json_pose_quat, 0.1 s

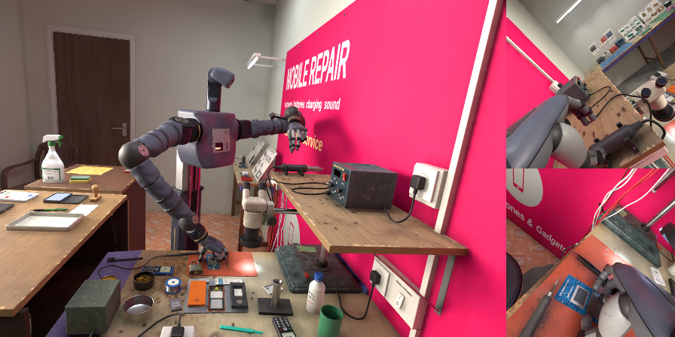R 352 -264 -1, -7 5 -100, 65 76 -1, 27, tips 16 17 107, 16 75 108, 7 44 74, -10 40 66, -21 39 60. L 489 60 470, 23 -25 -94, -63 70 -34, 46, tips 15 -16 124, 24 -77 126, 6 -77 125, -10 -40 66, -21 -39 59. Base. Camera 1062 -1046 630, -56 80 -21, 80 59 9
{"right": {"position": [0.352, -0.264, -0.001], "rotation": [0.042, -0.343, -0.938, -0.012], "gripper": 0.027, "thumb": [0.016, 0.017, 0.107], "index": [0.016, 0.075, 0.108], "middle": [0.007, 0.044, 0.074], "ring": [-0.010, 0.040, 0.066], "little": [-0.021, 0.039, 0.060]}, "left": {"position": [0.489, 0.060, 0.470], "rotation": [0.063, -0.351, 0.920, -0.161], "gripper": 0.046, "thumb": [0.015, -0.016, 0.124], "index": [0.024, -0.077, 0.126], "middle": [0.006, -0.077, 0.125], "ring": [-0.010, -0.040, 0.066], "little": [-0.021, -0.039, 0.059]}, "base": [0.000, 0.000, 0.000]}

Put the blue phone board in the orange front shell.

{"right": {"position": [0.352, -0.264, -0.002], "rotation": [0.042, -0.343, -0.938, -0.013], "gripper": 0.011, "thumb": [0.017, 0.020, 0.106], "index": [0.017, 0.073, 0.108], "ring": [-0.010, 0.040, 0.065]}, "left": {"position": [0.490, 0.059, 0.470], "little": [-0.022, -0.039, 0.059]}}
